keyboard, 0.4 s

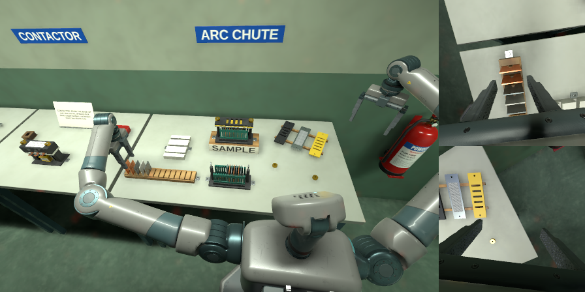R 611 646 696, 0 100 0, 73 0 -68, 128. L -507 812 682, 0 100 0, 13 0 99, 66. Base. Camera 923, -4 73 68, 100 6 0

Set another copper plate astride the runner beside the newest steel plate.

L> f19 s1
